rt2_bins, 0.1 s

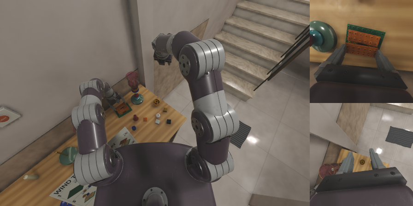R 617 -78 422, 52 -17 -84, -29 -96 1, 48. L 536 274 58, -4 -23 -97, -59 79 -16, 88. Base. Camera 13 -1 912, 53 -2 -85, -3 -100 0

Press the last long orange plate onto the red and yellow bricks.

0 128 128 128 128 128 128 124 128 127 127 129 128 127 52 128 128 128
